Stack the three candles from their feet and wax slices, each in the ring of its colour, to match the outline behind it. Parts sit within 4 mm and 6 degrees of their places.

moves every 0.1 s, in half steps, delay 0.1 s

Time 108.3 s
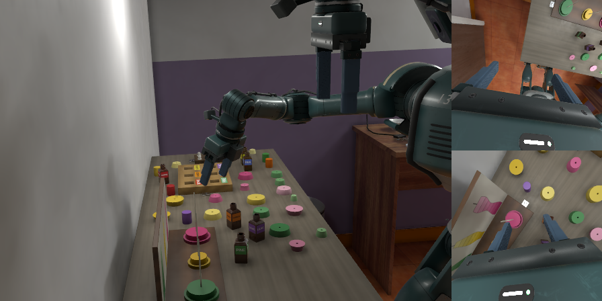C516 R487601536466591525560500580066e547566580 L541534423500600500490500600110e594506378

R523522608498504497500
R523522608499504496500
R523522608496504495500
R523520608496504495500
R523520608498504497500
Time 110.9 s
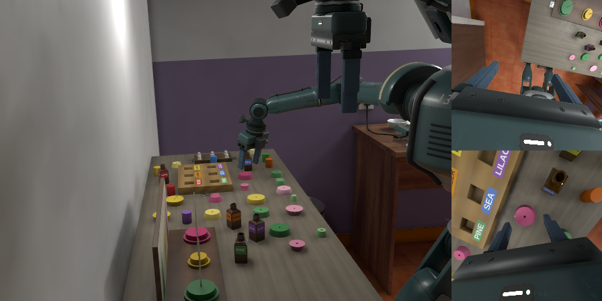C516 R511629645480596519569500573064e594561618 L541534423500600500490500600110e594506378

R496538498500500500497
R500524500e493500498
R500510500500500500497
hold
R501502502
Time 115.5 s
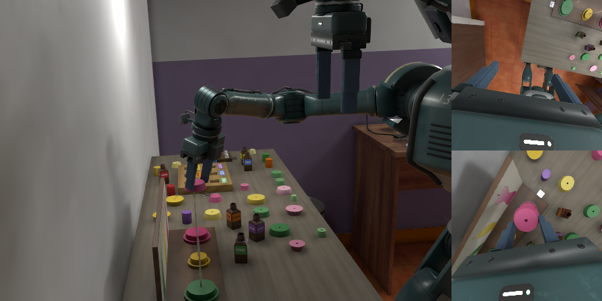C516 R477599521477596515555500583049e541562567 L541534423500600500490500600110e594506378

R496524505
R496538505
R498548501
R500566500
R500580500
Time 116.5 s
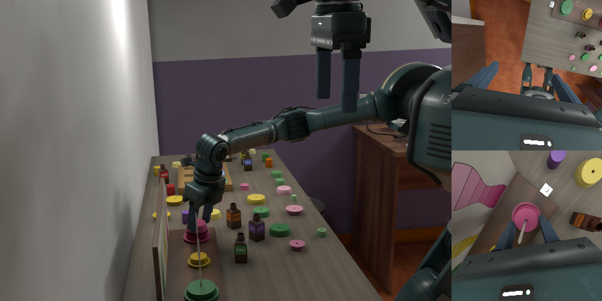C516 R476628522477596515555500583049e543575566 L541534423500600500490500600110e594506378

R501508502500500500516
hold
R500502500
hold
hold
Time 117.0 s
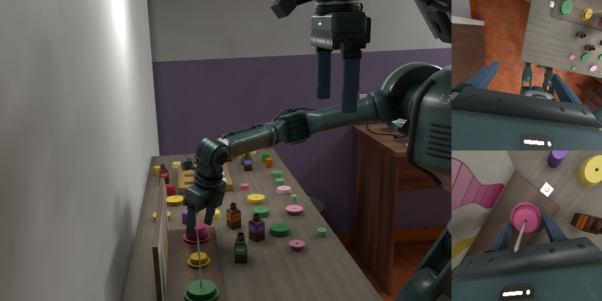C516 R477630522477596515555500583065e544576566 L541534423500600500490500600110e594506378

hold
R502482499
R502460499
R503430498
R507408499
R507398509e494448515
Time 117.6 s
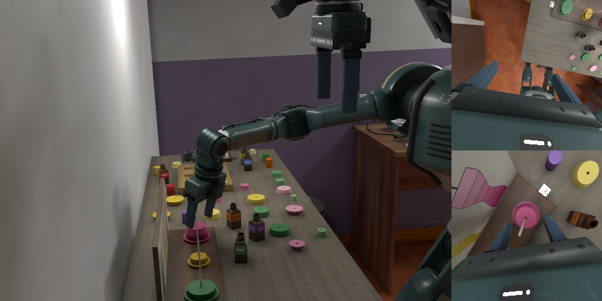C516 R477622522477596515555500583065e543573567 L541534423500600500490500600110e594506378

R510400525498500497500
R510426553497500492500
R509458574495500491500
R509484594494500492500
R509496604493500491492
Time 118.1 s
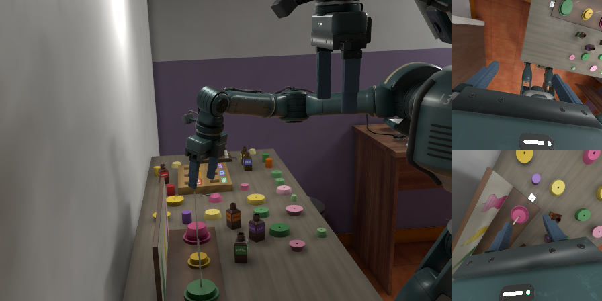C516 R480600532481597513555500583065e544563575 L541534423500600500490500600110e594507378

R510502608494500489500
R510502608494500489500
R509502609493500491500
R509504609493500491500
R511518605494500489500
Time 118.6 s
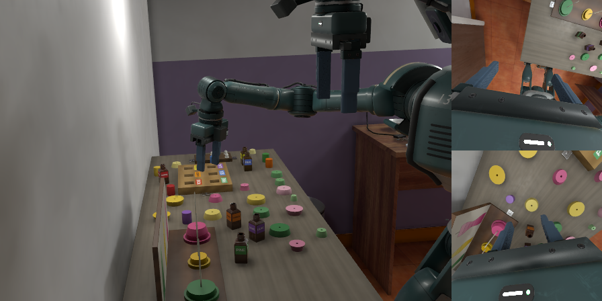C516 R482600561489599507555500583057e554563591 L541534423500600500490500600110e594506378

R510536601495502491500
R508558589495502494500
R507572578495500494500
R506584566496500495500e509518508
R504584555496500495500
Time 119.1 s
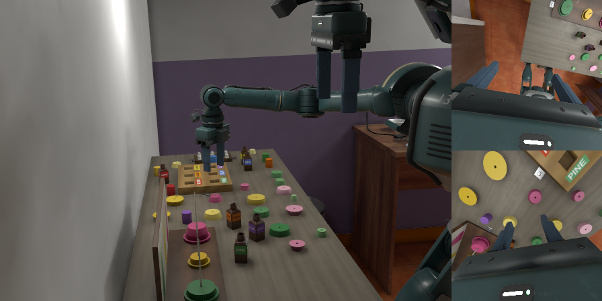C516 R485612586497600501555500583057e560566598 L541534423500600500490500600110e594507378

R504566535
R501546514
R501524504
hold
R500500500
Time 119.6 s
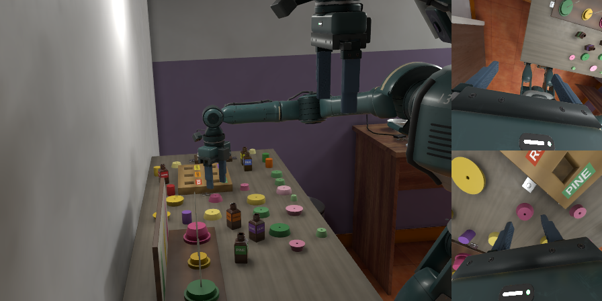C516 R485627594500600499555501583057e561570597 L541534423500600500490500600110e594506378

hold
R497502500502500499497
R494516499502500499496
R490532500500500500500
R490540500500500500497
R496536501
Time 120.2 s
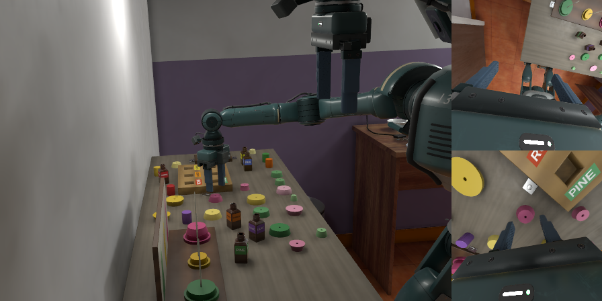C516 R484631594500600500555500583053e560571596 L541534423500600500490500600110e594506378

R500526500500500500497
R500512500
R499502498500500500497
R500500500
R500500500500500500497
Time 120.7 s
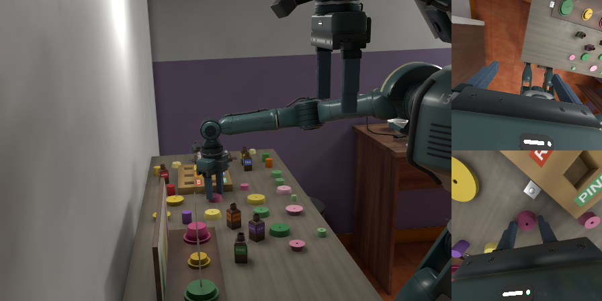C516 R484636594500600500555500583044e558573594 L541534423500600500490500600110e594506378

hold
R500500500500500500497
hold
R500500500500500500497
hold
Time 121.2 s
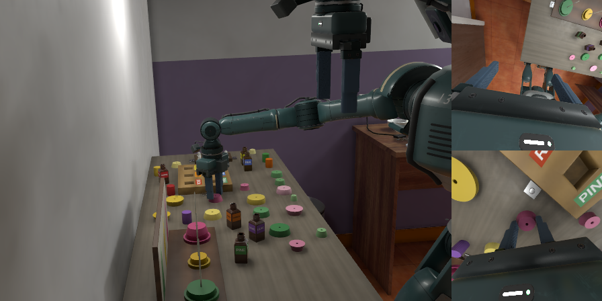C516 R484636594500600500555500583038e558573594 L541534423500600500490500600110e594506378

hold
hold
R500486500
R499470493
R496452468500500500497
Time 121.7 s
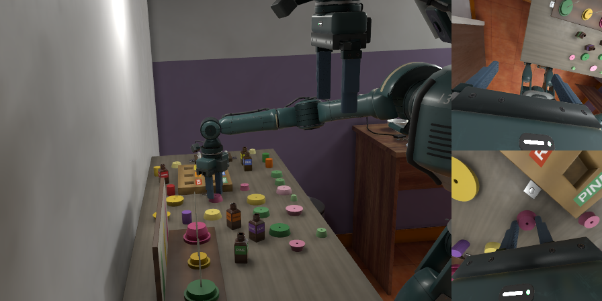C516 R484635594501600500555500583035e559573594 L541534423500600500490500600110e594506378

R493444442
R490444422
R492454421
R495474451
R499492486
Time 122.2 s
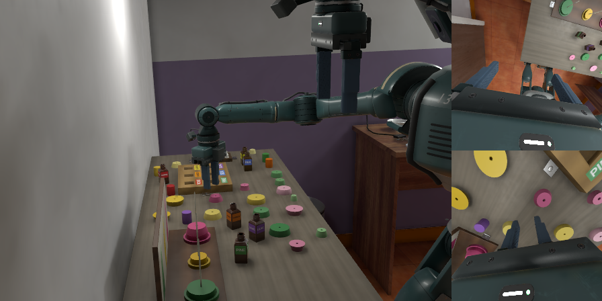C516 R482622579500600500555500583032e556569592 L541534423500600500490500600110e594506378

hold
R501500502500500500525
R503506513500496500500
R506514531498490501500
R512524554498484501500
